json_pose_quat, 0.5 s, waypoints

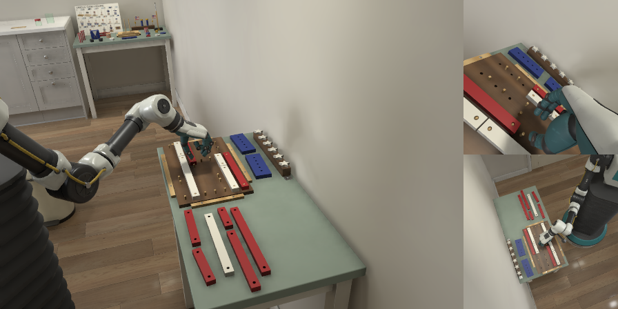R 572 -338 66, 5 -2 -100, 76 -64 6, 27, tips 15 26 125, 23 68 125, 6 68 126, -10 40 66, -21 40 59. Base. Camera -348 -911 663, 78 38 -49, 42 -91 -4
{"arm": {"position": [0.572, -0.338, 0.066], "rotation": [0.023, 0.907, 0.421, 0.019], "gripper": 0.027, "thumb": [0.015, 0.026, 0.125], "index": [0.023, 0.068, 0.125], "middle": [0.006, 0.068, 0.126], "ring": [-0.010, 0.040, 0.066], "little": [-0.021, 0.040, 0.059]}, "base": [0.000, 0.000, 0.000]}

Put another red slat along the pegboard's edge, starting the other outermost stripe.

{"arm": {"position": [0.532, -0.379, 0.066], "rotation": [0.026, 0.881, 0.472, 0.021], "gripper": 0.026, "index": [0.024, 0.069, 0.125], "middle": [0.006, 0.067, 0.125], "little": [-0.021, 0.039, 0.060]}}
